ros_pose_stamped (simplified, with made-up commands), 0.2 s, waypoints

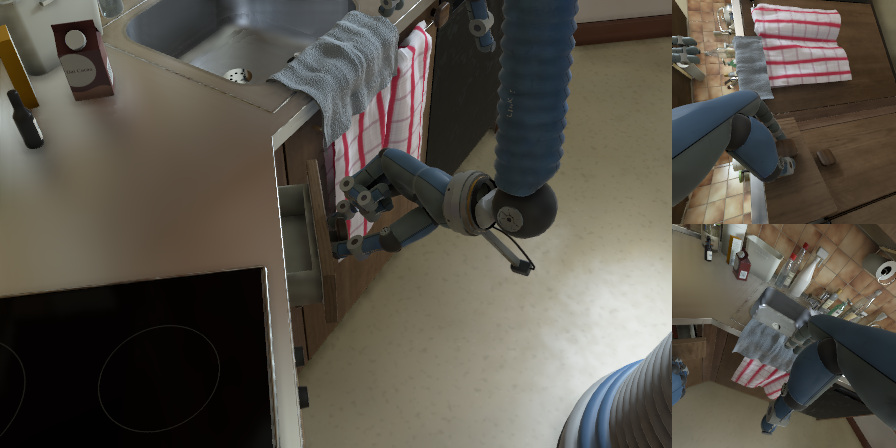R 717 102 1036, 0 0 -100, 100 0 0, 154, tips 26 -17 196, 37 167 199, 7 168 200, -22 168 194. L 670 400 817, 58 62 -53, -74 68 0, 20, tips 27 -44 198, 28 -107 199, 11 -72 102, -18 -69 90. Camera 184 952 1637, 45 -50 -74, -76 -64 -3
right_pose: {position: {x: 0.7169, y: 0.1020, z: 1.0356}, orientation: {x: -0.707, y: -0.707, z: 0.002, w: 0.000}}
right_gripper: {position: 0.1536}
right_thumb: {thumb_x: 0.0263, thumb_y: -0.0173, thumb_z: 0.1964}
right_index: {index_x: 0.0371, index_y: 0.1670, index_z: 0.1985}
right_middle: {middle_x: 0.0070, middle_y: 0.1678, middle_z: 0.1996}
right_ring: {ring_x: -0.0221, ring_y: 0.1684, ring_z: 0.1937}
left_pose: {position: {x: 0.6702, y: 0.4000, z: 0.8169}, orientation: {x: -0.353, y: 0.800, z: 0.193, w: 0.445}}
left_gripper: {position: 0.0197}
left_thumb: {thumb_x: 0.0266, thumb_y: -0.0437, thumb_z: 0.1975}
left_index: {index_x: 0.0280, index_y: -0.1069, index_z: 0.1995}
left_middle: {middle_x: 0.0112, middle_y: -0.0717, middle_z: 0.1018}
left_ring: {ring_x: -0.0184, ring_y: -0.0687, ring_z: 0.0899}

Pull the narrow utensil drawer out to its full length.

right_pose: {position: {x: 0.7172, y: 0.1019, z: 1.0359}, orientation: {x: -0.707, y: -0.707, z: 0.001, w: 0.000}}
left_pose: {position: {x: 0.6339, y: 0.3598, z: 0.8170}, orientation: {x: -0.350, y: 0.803, z: 0.191, w: 0.444}}
left_gripper: {position: 0.0036}
left_thumb: {thumb_x: 0.0287, thumb_y: -0.0706, thumb_z: 0.1899}
left_index: {index_x: 0.0323, index_y: -0.0801, index_z: 0.1916}
left_middle: {middle_x: 0.0112, middle_y: -0.0713, middle_z: 0.1023}
left_ring: {ring_x: -0.0184, ring_y: -0.0688, ring_z: 0.0895}
